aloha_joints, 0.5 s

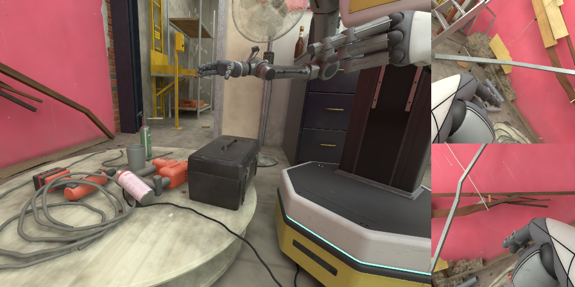R joints -47 18 13 130 6 -8 90, 331 -481 637, 86 37 -36, 45 -87 18, 104, tips 9 -10 133, 25 112 135, 7 113 135, -11 113 131. L joints -9 27 -43 129 -10 -28 109, 449 30 645, 25 -94 -21, -96 -27 7, 73, tips 9 10 133, 16 -112 134, 6 -46 82, -11 -43 72. Torso joints 470. Camera 808 226 579, -56 -79 -27, -82 57 4
[-0.165, 0.467, -0.745, 2.256, -0.175, -0.487, 1.905, 0.71, 0.009, 0.010, 0.133, 0.016, -0.112, 0.134, 0.006, -0.046, 0.082, -0.011, -0.043, 0.072, -0.827, 0.311, 0.225, 2.275, 0.110, -0.133, 1.567, 1.00, 0.009, -0.010, 0.133, 0.025, 0.112, 0.135, 0.007, 0.113, 0.135, -0.011, 0.113, 0.131, 0.470]

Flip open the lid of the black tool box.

[-0.069, 0.554, -0.847, 2.225, -0.220, -0.361, 1.763, 0.71, 0.009, 0.010, 0.133, 0.017, -0.113, 0.135, 0.007, -0.047, 0.081, -0.011, -0.043, 0.071, -0.791, 0.461, 0.218, 2.290, 0.126, -0.288, 1.589, 0.88, 0.010, -0.002, 0.133, 0.025, 0.104, 0.135, 0.007, 0.103, 0.135, -0.011, 0.103, 0.131, 0.470]
